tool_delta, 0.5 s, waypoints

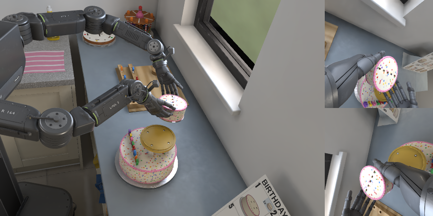R 104 746 876, 51 27 81, 38 78 -50, 16, tips 58 74 72, 26 99 98, 4 106 104, -16 100 99, -36 84 85. L 118 747 936, 2 27 -96, -58 -78 -23, 16, tips 58 -74 73, 26 -99 98, 5 -106 103, -17 -99 99, -37 -85 85. Base. Camera 1909, 8 67 74, 99 -12 0

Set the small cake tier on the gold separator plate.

R498529425512487496485i500500501m501487504r500500500l500500500 L479539577508514496485t500500500i500501500m501513505r500499500l500500500 B500500500
